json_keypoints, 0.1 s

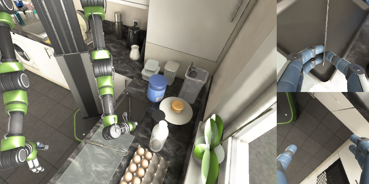R 601 -221 35, 0 0 -100, 100 0 0, 110, tips 0 -64 146, 12 63 147, -12 63 147. L 537 301 43, -57 24 -79, 22 97 13, 0, tips 0 12 145, 12 -5 147, -12 -4 146. Camera 985 186 873, -63 23 -75, 30 95 4
{"right": {"points": [601.1, -220.5, 154.6, 535.8, -220.6, 34.7, 665.8, -220.6, 34.4], "thumb": [0.0, -64.3, 146.0], "index": [11.5, 62.7, 147.1], "middle": [-11.5, 62.7, 147.1]}, "left": {"points": [605.1, 272.4, 137.7, 539.0, 310.5, 44.6, 534.6, 291.2, 41.9], "thumb": [0.0, 11.8, 144.8], "index": [11.5, -5.5, 146.9], "middle": [-11.5, -3.9, 145.9]}}

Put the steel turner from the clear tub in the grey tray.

{"right": {"points": [600.5, -220.7, 154.6, 544.1, -220.8, 34.7, 656.6, -220.8, 34.6], "thumb": [0.0, -53.3, 146.0], "index": [11.5, 51.7, 147.1], "middle": [-11.5, 51.7, 147.1]}, "left": {"points": [602.6, 261.4, 142.6, 535.8, 301.1, 50.3, 530.6, 277.9, 47.2], "thumb": [0.0, 13.8, 144.8], "index": [11.5, -9.5, 146.9], "middle": [-11.5, -7.9, 145.9]}}
